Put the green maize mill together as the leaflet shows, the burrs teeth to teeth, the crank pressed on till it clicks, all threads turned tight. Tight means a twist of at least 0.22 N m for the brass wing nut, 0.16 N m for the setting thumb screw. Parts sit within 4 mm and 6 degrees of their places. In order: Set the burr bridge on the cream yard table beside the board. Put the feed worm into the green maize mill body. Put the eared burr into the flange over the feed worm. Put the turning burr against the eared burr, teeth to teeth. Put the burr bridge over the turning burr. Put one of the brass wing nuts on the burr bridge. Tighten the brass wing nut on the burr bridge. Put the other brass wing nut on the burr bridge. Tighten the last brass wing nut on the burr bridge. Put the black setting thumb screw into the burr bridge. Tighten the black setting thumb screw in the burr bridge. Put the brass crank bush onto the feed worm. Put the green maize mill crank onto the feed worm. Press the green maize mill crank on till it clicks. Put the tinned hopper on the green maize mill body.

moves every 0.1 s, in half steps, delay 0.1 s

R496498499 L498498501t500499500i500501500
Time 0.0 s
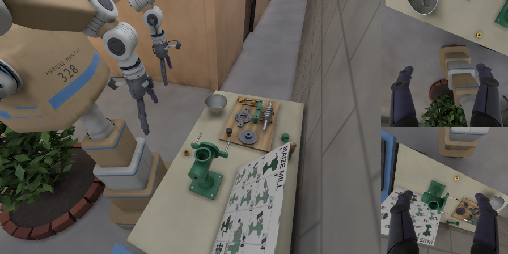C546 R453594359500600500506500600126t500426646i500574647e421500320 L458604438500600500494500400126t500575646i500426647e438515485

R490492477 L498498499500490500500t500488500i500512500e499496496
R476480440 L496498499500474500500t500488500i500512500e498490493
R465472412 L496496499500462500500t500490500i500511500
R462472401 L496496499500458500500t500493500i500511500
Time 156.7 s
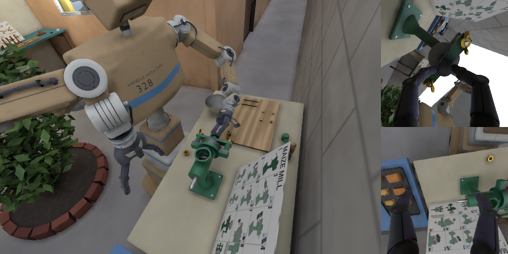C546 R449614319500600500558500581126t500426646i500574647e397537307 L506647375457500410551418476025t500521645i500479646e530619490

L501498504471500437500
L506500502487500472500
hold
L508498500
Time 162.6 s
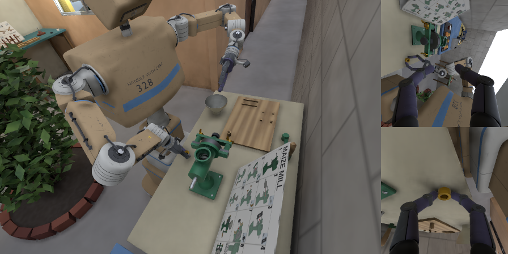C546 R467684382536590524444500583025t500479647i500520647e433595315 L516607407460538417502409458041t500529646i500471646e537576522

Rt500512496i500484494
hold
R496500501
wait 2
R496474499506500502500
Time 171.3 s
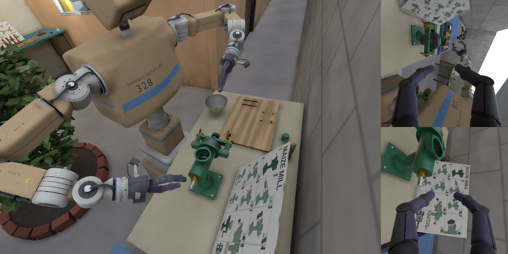C546 R473621312585546524550415486038t500472646i500527646e359577306 L515607406460538417502410457041t500529646i500471646e537576522

R487434493502526532500
R483440485500524531500
R482448481501522527500
R487468486500514516500
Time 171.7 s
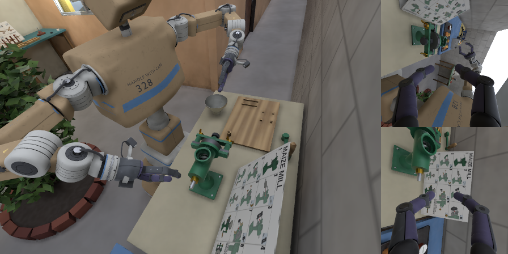C546 R470609309577563510564427475038t500472646i500527646e361574305 L515607406460538417502410457041t500529646i500471646e537576522

R495486497
hold
hold
hold
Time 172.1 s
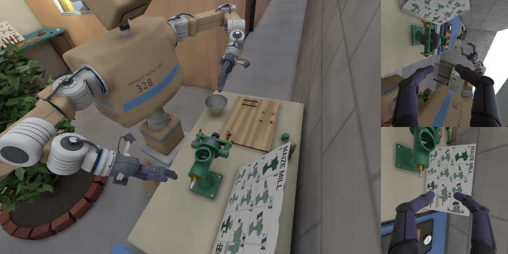C546 R469607308574567507566430472038t500472646i500527646e364573303 L515607406460538417502410457041t500529646i500471646e537576522

hold
B500500502
B501501508
B501502517
B501503525
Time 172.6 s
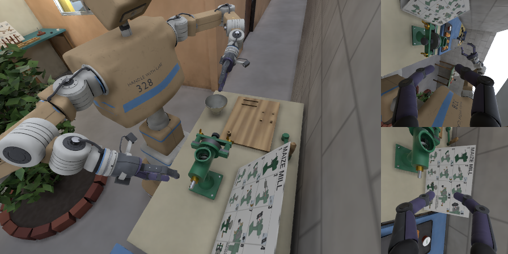C546 R471607308574567508566430473038t500472646i500527646e366573303 L516607408461539416502410457041t500529646i500471646e536576523

R499496504499500502500 B502504535
B502505543
B502506552
R499498502 B503507560
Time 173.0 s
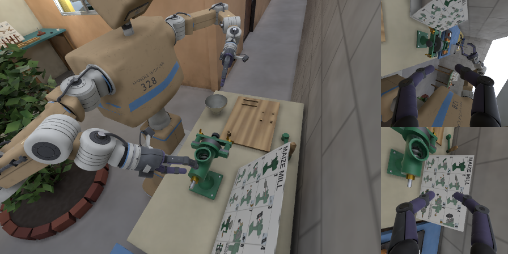C546 R485607314572568516570431480038t500472646i500527646e380573298 L520607418470539413507410458041t500529646i500471646e529576533

B503508567
B503509571
B503509577
B504510581
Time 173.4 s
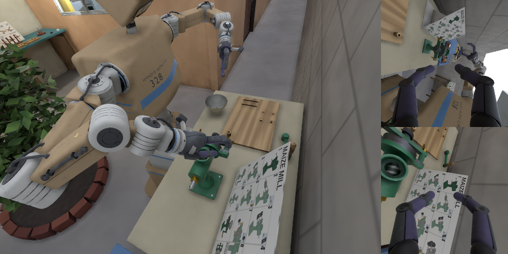C546 R509607329567568529572431494038t500472646i500527646e408573294 L523607438487539409514410460041t500529646i500471646e511576552

B504510585
B504510587
B504510587
B504511587
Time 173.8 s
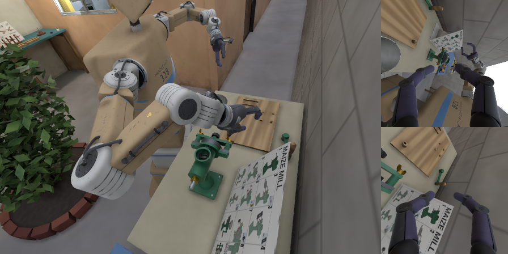C546 R535607354559568544571431511038t500472646i500527646e444573295 L523607463510538408524410465041t500529646i500471646e484576570

B504511588
L498498501 B503510584
B503509581
B503509577
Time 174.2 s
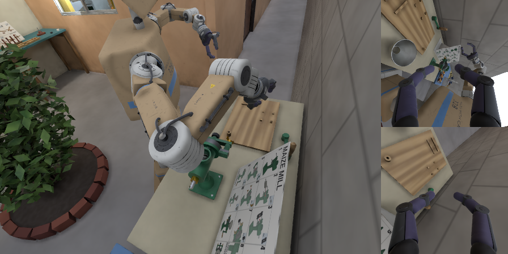C546 R552607382548568556567431527038t500472646i500527646e481573306 L517607485529538412531410471041t500529646i500471646e452576583

B504509574
B503508568
B503507561
B502506553
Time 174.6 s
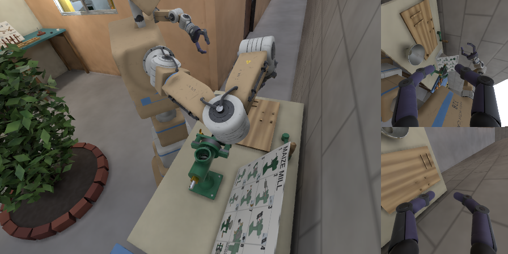C546 R564607414533568565559431541038t500472646i500527646e509573322 L506607506549538421537410478041t500529646i500471646e423576586

B502505545
B502505538
B502504529
B501502519
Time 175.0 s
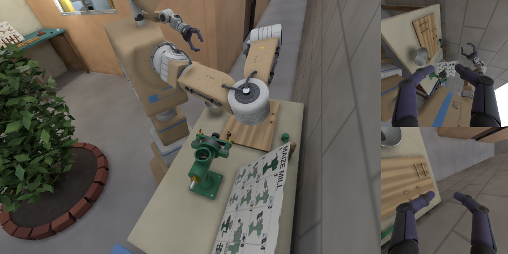C546 R566607432525568569554431548038t500472646i500527646e525573335 L497607516558538428539410483041t500529646i500471646e404576586

B500501509
hold
hold
hold
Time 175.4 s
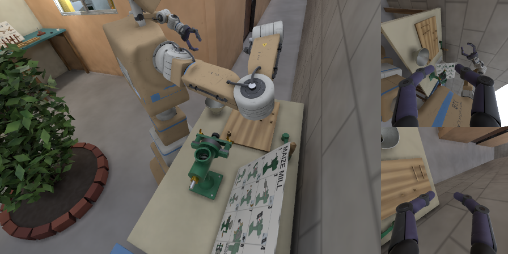C546 R567607435524568570552431550038t500472646i500527646e529573339 L496607518560538430539410484041t500529646i500471646e399576585

hold
R507516475492512506500t500501500i500499500
R514534448484524512500t500505499i500493499
R519544435479532517500t500502500i500497500
R519546435477532517500i500501500
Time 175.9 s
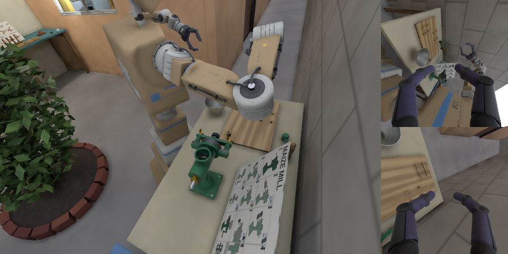C546 R568611430526572564559436549035t500474646i500525646e528573338 L496607518560538429539410484041t500529646i500471646e400576585

R520548437477532517500t500498501i500503501
R519548437477532517500
R518548439477532517500
R518546439478530515500e517498515
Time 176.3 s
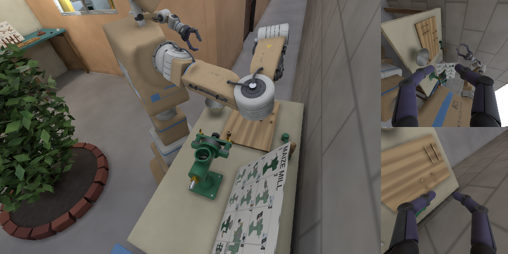C546 R573621417529584546577451542035t500473646i500525647e529574339 L496607518560538429539410484041t500529646i500471646e400576585

R519548441477530517500e518492517
R520550439477532517500e518486519 Le502502501
R519552441478532515500e519484522 Le504502501
R519550441478532515500e521484524 Le502502501
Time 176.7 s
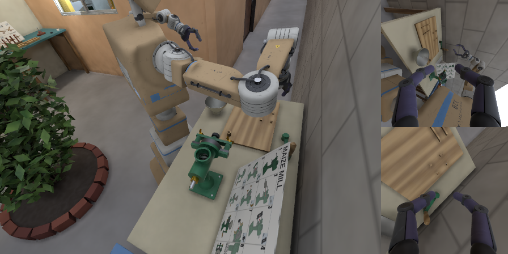C546 R577632404525593527589467530036t500473646i500526647e532573342 L496607518560538430540410484041t500529646i500471646e400576585

R519550443478532515500e525490529
R519552443478532515500e528494536 Le504500501
R517556444477532517500e531494541 Le504500501
R518558447477530517500e533496550
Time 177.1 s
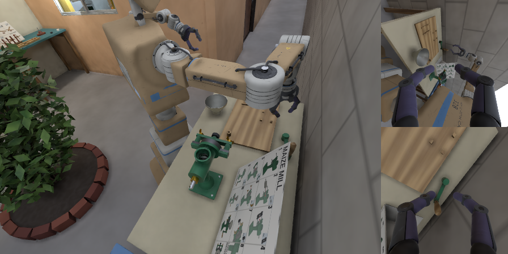C546 R582643392518598507597481513036t500473646i500526647e536570347 L496607518560538430539410484041t500529646i500471646e400576585

R517560449478532515500e537498557 Le502502501
R516560453478530515500e537500565
R513564458478530515500e540508578
R513564466480528513500e538520586
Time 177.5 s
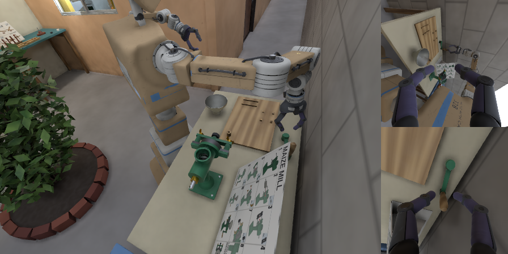C546 R586656380506599489600494493036t500473646i500526647e542570358 L496607518560538430539410484041t500529646i500471646e399577585

R507550479485522509500e528522574
R503534490490514506500e516522556
R499522498e510522532
R496518499e506518516
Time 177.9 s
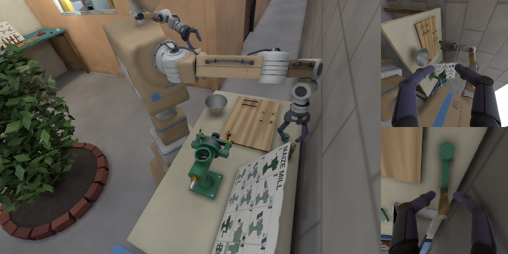C546 R588667375495597478597500478036t500473646i500526647e548573372 L496607518560538429539410484041t500529646i500471646e399577585

hold
R498504501
R498500501
hold
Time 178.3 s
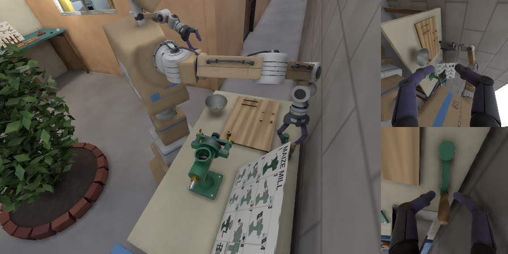C546 R588670375495597477597500477036t500473646i500526647e548575373 L496607518560538429539410484041t500529646i500471646e399577585

hold
R499530502498502499500
R500562506
R498564506
